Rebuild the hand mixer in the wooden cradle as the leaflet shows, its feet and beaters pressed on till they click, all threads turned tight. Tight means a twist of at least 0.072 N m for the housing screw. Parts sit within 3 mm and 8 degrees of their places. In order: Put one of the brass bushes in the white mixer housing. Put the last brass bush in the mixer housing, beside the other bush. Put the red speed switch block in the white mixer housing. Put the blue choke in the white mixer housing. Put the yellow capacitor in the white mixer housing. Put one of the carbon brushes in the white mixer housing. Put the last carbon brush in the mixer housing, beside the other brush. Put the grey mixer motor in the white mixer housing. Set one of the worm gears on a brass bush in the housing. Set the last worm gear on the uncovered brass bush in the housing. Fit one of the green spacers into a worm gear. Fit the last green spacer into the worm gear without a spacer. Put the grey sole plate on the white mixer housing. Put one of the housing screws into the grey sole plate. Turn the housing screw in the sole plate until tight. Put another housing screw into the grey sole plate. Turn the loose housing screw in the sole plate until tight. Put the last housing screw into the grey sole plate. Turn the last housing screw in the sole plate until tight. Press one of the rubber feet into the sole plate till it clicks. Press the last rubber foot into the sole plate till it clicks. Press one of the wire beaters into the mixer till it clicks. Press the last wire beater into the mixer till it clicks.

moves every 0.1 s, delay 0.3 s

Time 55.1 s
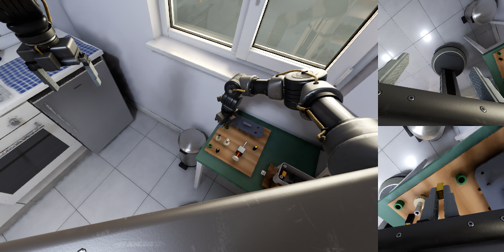C556 R548681369500600500582500558011e587579334 L417583338500600500598500517110e384501287

R524463477499510500500
R535478467499514500500
R544492460499517500500
R547497457499519500500e552492472
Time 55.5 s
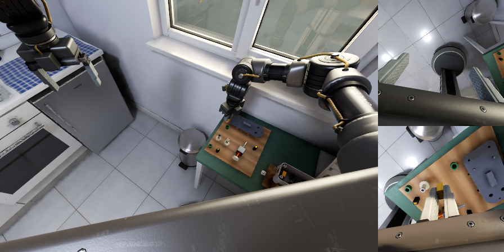C556 R553662365500600501585500553011e599568333 L417583338500600500598500517110e384501287

R547500456499519500500e550491469
R547500456500520500500e549491465
R546501456499519500500
R547501456499520500500
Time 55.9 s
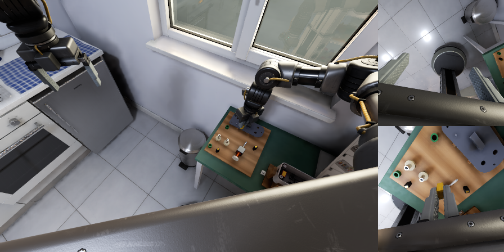C556 R570659349500600501595500530011e618565323 L417583338500600500598500517110e383501287

R548501456499519500500
R548500456500519500500
R547500457500519500500
R547500456500520500500
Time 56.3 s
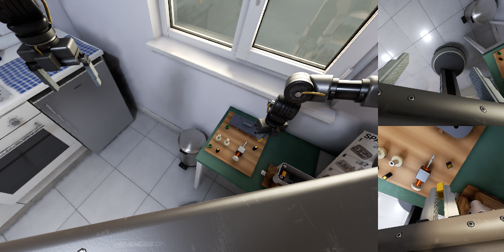C556 R589660332500600500600500504011e636564306 L417583338500600500598500517110e384501287

R546500456500519500500
R546499456500519500500
R547500457500519500500
R546500458500519500500
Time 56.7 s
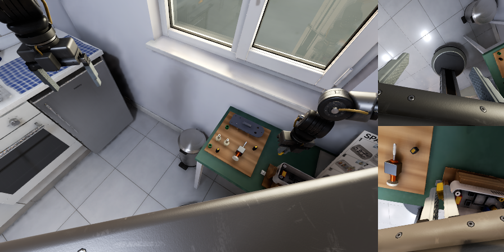C556 R607660315500600500598500478011e650559285 L417583338500600500598500517110e384501288

R543502460500517500500
R539505464500516500500
R528516474500512500500
R518527484500507500500
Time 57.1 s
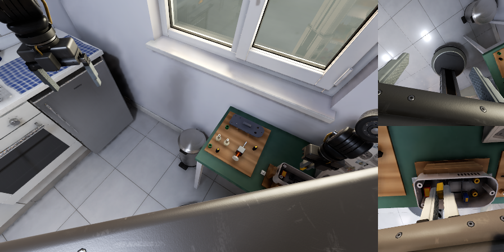C556 R625660298500600500589500454011e657552263 L417583338500600500598500517110e383501288

R508533493500503500500
R503532498
R500524500
R499515500
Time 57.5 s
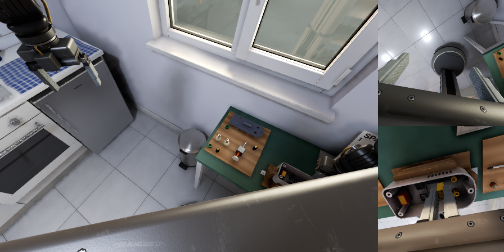C556 R633669290500600500583500444011e657551260 L417583338500600500598500517110e384501288

R499506500
R500502500
R500500500
hold
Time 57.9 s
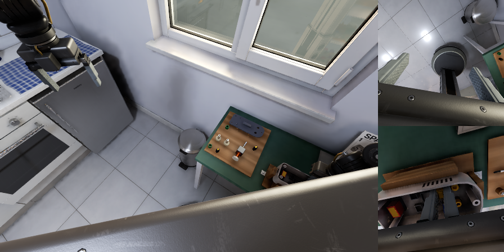C556 R633676290500600500583500444011e657554265 L417583338500600500598500517110e384501287

hold
hold
hold
R500501500
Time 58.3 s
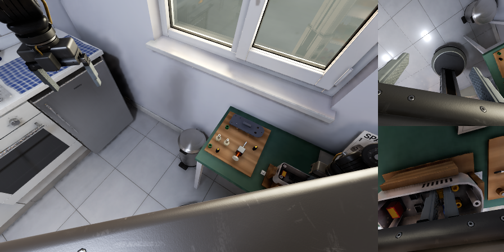C556 R633677290500600500583500444011e657554265 L417583338500600500598500517110e384501287

R500503501
R500504501
R500504500
R500504500
R500505500
